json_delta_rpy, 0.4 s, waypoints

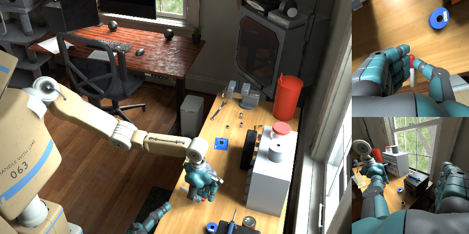R 667 -50 259, 71 70 -7, 70 -71 -6, 156, tips 0 -96 181, 43 93 184, 14 93 184, -14 93 184, -43 93 184. L 665 270 68, 9 1 -100, -32 -95 -3, 6, tips 0 20 179, 43 -12 183, 14 -12 183, -14 -12 183, -43 -12 183. Camera 906 -701 1306, -26 73 -63, 94 34 -1

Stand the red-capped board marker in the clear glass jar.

{"right": {"position": {"x": -1.1, "y": 0.7, "z": 0.3}, "index": {"index_x": 0.0, "index_y": -0.1, "index_z": 0.0}, "middle": {"middle_x": 0.0, "middle_y": -0.1, "middle_z": 0.0}, "ring": {"ring_x": 0.0, "ring_y": -0.1, "ring_z": 0.0}, "little": {"little_x": 0.0, "little_y": -0.1, "little_z": 0.0}}, "left": {"position": {"x": -17.9, "y": 40.8, "z": 63.9}, "rotation": {"roll": 4.0, "pitch": -25.3, "yaw": 3.9}, "grip": 0.00, "thumb": {"thumb_x": 0.0, "thumb_y": -19.5, "thumb_z": -8.8}, "index": {"index_x": 0.0, "index_y": 8.5, "index_z": -3.6}, "middle": {"middle_x": 0.0, "middle_y": 8.5, "middle_z": -3.6}, "ring": {"ring_x": 0.0, "ring_y": 8.5, "ring_z": -3.6}, "little": {"little_x": 0.0, "little_y": 8.5, "little_z": -3.6}}}
